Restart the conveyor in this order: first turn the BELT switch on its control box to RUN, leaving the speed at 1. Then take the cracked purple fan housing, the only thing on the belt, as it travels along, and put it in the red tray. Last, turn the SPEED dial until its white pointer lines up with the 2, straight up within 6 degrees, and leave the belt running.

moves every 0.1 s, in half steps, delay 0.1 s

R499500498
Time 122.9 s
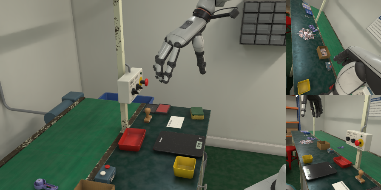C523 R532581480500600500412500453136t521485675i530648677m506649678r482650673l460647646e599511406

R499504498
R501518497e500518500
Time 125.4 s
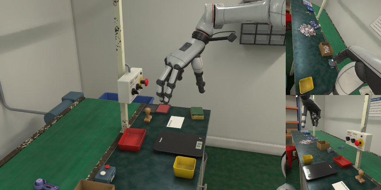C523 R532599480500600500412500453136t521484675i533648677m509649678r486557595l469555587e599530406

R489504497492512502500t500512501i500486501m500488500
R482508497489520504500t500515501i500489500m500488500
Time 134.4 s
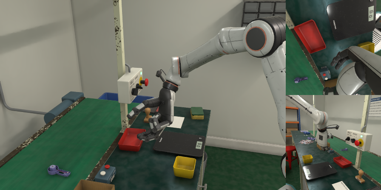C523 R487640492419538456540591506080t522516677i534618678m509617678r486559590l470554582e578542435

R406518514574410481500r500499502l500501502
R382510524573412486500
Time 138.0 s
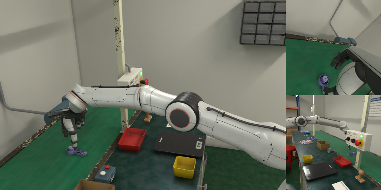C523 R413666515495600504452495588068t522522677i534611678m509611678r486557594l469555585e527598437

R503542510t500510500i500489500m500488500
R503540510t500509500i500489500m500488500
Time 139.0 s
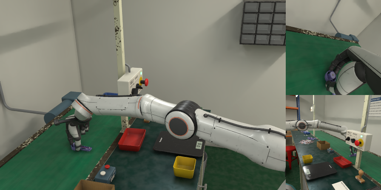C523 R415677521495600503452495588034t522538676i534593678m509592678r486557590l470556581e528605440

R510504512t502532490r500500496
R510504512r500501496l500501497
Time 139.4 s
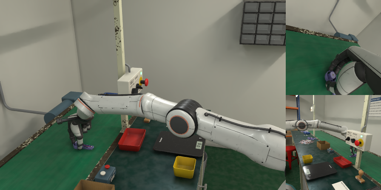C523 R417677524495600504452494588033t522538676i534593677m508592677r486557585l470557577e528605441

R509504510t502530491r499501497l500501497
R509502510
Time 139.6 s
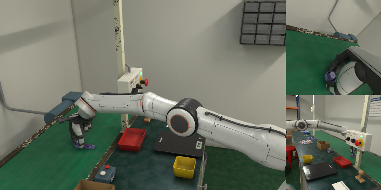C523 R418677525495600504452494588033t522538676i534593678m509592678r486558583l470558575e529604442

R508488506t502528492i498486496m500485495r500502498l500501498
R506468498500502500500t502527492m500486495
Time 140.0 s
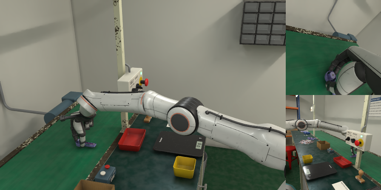C523 R419674527495600503453495588034t522537676i534592678m509592678r486560580l469559572e530603442

R525422444491524505500t502525493
R542440441487534506500i498488497
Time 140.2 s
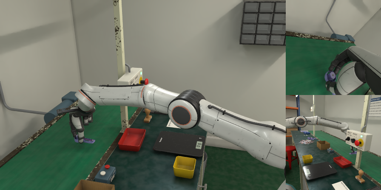C523 R419666523494600502457495590034t522537676i534592678m509592678r486560580l469559572e530594440

R563460447485542507500
R580472454484550509500
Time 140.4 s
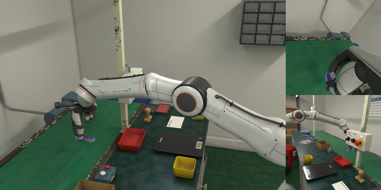C523 R423659516491600499468498595034t522537676i534592678m509592678r486561580l469559572e533581436

R598482465485560511500
R611488478486566510500t502524494
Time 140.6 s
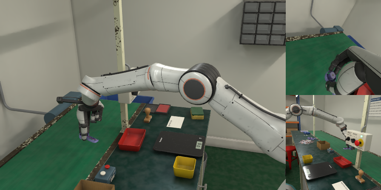C523 R431656511485599495486503599034t522537676i534593678m509592678r486561580l469559572e538570432

R620496490488568510500
R622502502493566511500
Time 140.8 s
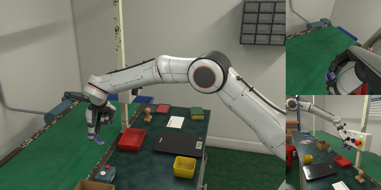C523 R442655508478598495511507599034t522537676i534593678m509592678r486561580l469559572e544562429

R622504515497566509500i498489497m500488496
R615504525498562507500t501524494
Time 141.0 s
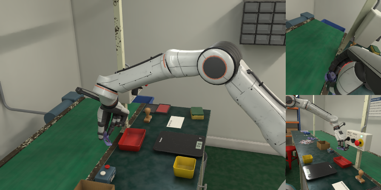C523 R455655509472596499534511593034t522537676i534592678m509592678r486561580l469559572e549555427

R607506542500556506500m500489496
R593510557502548506500t501523494
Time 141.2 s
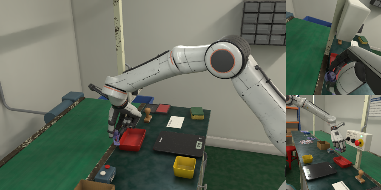C523 R467655512468595505554514583034t522537676i533592678m509592678r486561580l469559572e553552427

R563512562501532502500
R537514558500518500500
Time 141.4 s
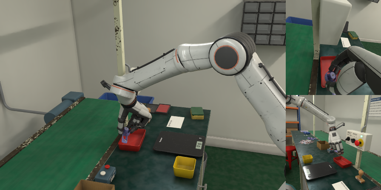C523 R477656518467594511568516572034t522537676i533592678m509592678r486561580l469559572e556551429

R520512544
R511506528502504499500
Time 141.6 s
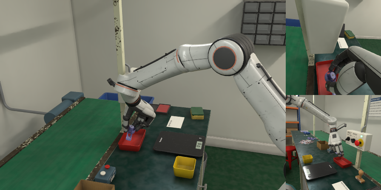C523 R481658525467593513573516567034t522537676i533592678m509592678r486561580l469559572e556552432

hold
R501498502
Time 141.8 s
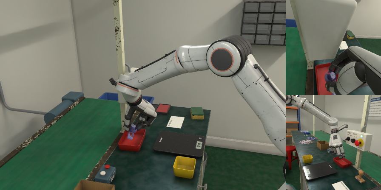C523 R482659528467593514574516566034t522537676i533592678m509592678r486561580l469559572e555554434

hold
hold
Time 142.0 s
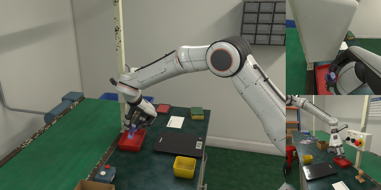C523 R482659528467593514574516565034t522537676i533592678m509592678r486561580l469559572e555554434

hold
hold
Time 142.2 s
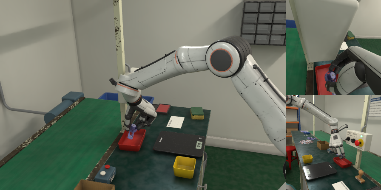C523 R482659529467593515574516565034t522537676i533592678m509592678r486561580l469559572e555554434

hold
R499498498
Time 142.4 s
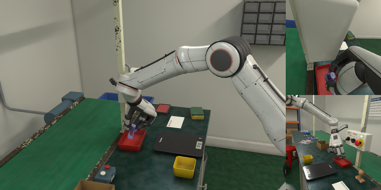C523 R482659529468593515574516565034t522537676i533592678m509592678r486561580l469559572e555554434

hold
hold
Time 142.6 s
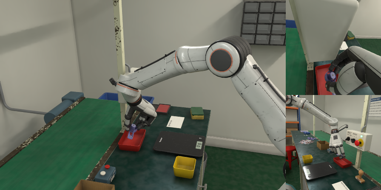C523 R482659529468593515574516565034t522537676i533592678m509592678r486561580l469559572e555554434

hold
R499506503
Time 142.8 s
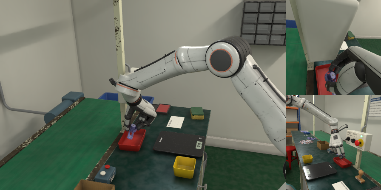C523 R482659528468593515574515565034t522537676i533592678m509592678r486561580l469559572e555554434

R496516508
R497526509
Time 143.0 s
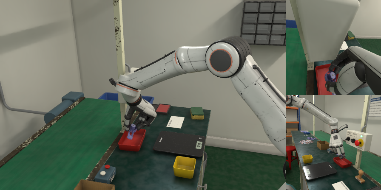C523 R482660529467593515574515565034t522537676i533592678m509592678r486561580l469559572e555555435

R496532508
R495532506
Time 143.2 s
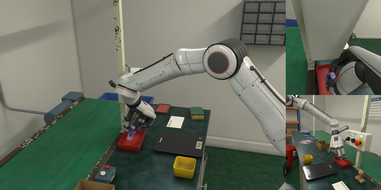C523 R481663530468594514574515565034t522537676i533592678m509592678r486561580l469559572e553556436

R499534503
R501528502
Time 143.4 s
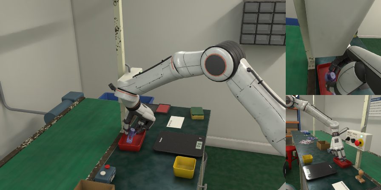C523 R480667531468594514574516565034t522537676i533592678m509592678r486561580l469559572e552559437

R502522499
R502512499
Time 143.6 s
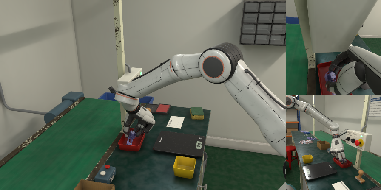C523 R480670531468594515574516565034t522537676i533592678m509592678r486561580l469559572e551560438

R501508497
hold
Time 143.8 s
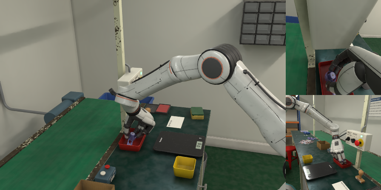C523 R480672531468593515574515565034t522537676i533592678m509592678r486561580l469559572e551561438

hold
hold
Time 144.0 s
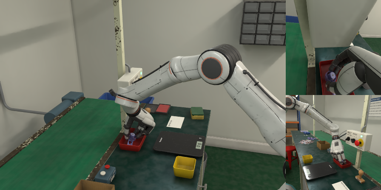C523 R480672531468593515574515565034t522537676i533592678m509592678r486561580l469559572e550561438

R502490499t501511498i499495499m500494498
R501480497t500499500i500499500m500499500
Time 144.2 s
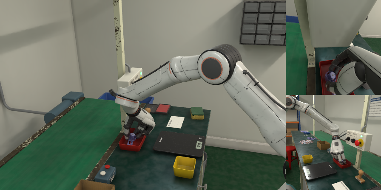C523 R480672531468593515574515565034t522537676i533592678m509592678r486561580l469559572e551561438

R503462495i500501500m500501500
R507448489t500499500i500502500m500502500
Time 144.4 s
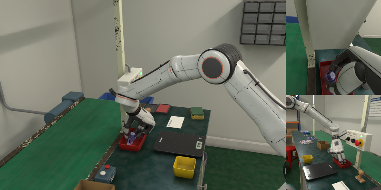C523 R480671531468593515574515565036t522536677i533593678m509592678r486561580l469559572e551560438

R516432476496500499500t500499500i500503500m500503500
R526426463488500502500t500498500i500503500m500503500
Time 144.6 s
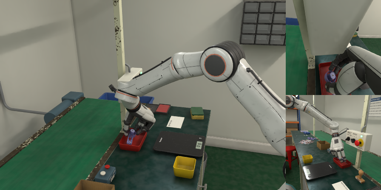C523 R481665530467593515574515565038t522534677i534594678m509594678r486561580l469559572e553557436

R540428452471498507500t500493500i500508500m500510500r500499502l501498504
R546440446456494514500t500490500i500512500m500513500r500497509l500498504
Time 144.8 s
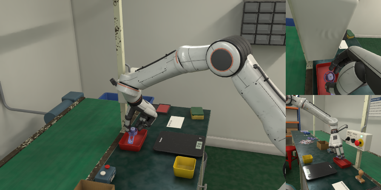C523 R484656525466594509574520564042t522533677i534597678m509596678r486561580l469559572e560550432

R541460443448492522500t500493500r500499507l501497508
R527482446451492530500t500497500r500499504l500499505
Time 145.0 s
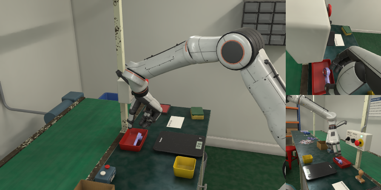C523 R488651519462593496572532562054t521528677i534603678m509604678r486559583l469558575e564547432

R516490451455492537500i500501500r500500503l500500504
R507488462462492541500l500500502
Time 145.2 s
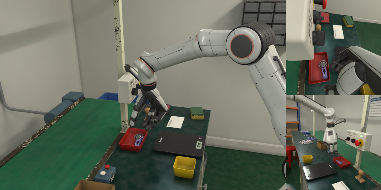C523 R490649512453586479566550557062t521525677i534608678m509608678r486559587l469556580e569544432

R501482477472496546500r500500503l501500502
R499480490479500548500r500500503l501500502
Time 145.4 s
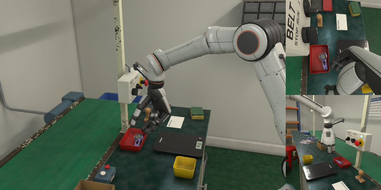C523 R490647507442574467555566551062t521525677i534608678m509608678r486558589l469557581e574543433

R501476504488502548500r500500503l501500502
R503476518493506546500
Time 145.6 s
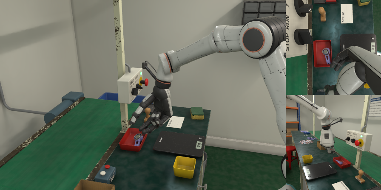C523 R489644506430560461542579545062t521525677i534608678m509608678r486558591l470556582e578541433

R508472533500512546500r500499502l500499501
R514470544505516544500l500499501
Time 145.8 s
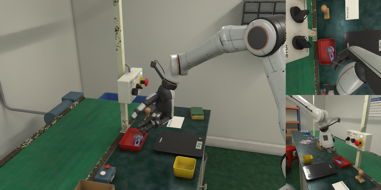C523 R489641507420546461529586542062t521525677i534608678m509608678r486558592l470556583e581541434

R523468554511520541500
R532466561514524538500
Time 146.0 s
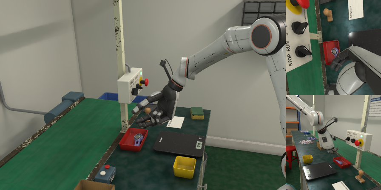C523 R489637512412533466517589543062t521525677i534608678m509608678r486557594l469555584e584540434

R543462572517528535500
R553460578520532530500
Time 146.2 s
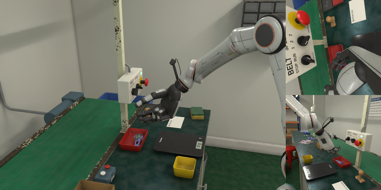C523 R492633519406521475507588546062t521525677i534608678m509608678r486557594l470555584e587539434

R561460582520536525500
R563462583519536521500
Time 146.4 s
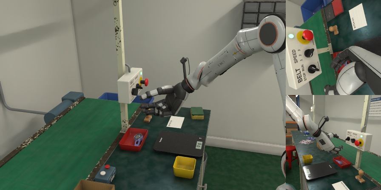C523 R497628528402512486503585552062t521525677i534608678m509608678r486557594l470555584e590539434

R554472573517534516500
R537482558513528508500
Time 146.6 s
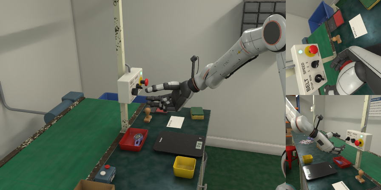C523 R504623538400504499503582558062t521525677i534608678m509608678r486557594l470555584e592538434

R513490536506518505500
R496494522503512503500
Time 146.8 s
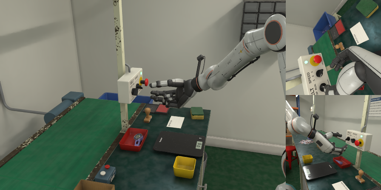C523 R508621545400500509506579562062t521525677i534608678m509608678r486557594l470555584e593538434

hold
R498500501
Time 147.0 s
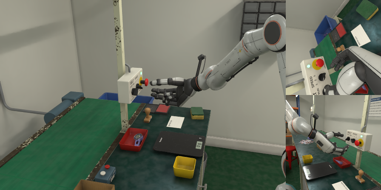C523 R507620548401499513507578562062t521525677i534608678m509608678r486557594l470555584e592539434

hold
hold
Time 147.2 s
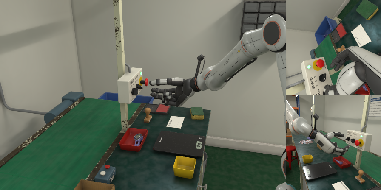C523 R507620549401499514508578562062t521525677i534608678m509608678r486557594l470555584e592539434

R485500500t500503500i500497500m500496500
R471500503t500505500i500495500m500494500
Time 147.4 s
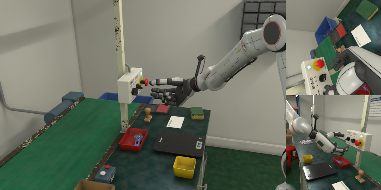C523 R507620549401499514508578562062t521525677i534608678m509608678r486557594l470555584e592539434

R458502507t500505500i500495500m500494500
R450500509t500505500i500495500m500494500
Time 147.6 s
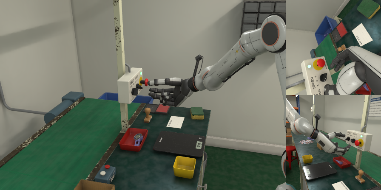C523 R504620549401499514508578562056t522527677i534605678m509605678r486557594l470555584e591539435

R453500510t500504500i500495500m500494500
R464498511t500504500i500495500m500494500
